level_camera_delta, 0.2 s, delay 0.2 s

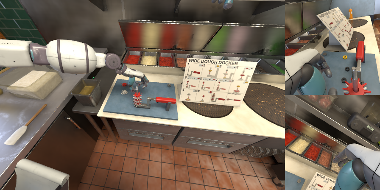R 271 39 473, 0 100 0, 25 0 97, 119, tips 21 -14 152, 30 130 154, 6 130 155. L -17 487 490, 18 95 -25, -87 4 -49, 17, tips 24 -32 134, 26 -84 136, 9 -54 92. Base. Head 14 48. Camera 1500, 0 74 67, 100 0 0

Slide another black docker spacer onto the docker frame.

R500500500500500500500 L530535499502535499501t500500500i500500500m500500500 B500500500 E500499
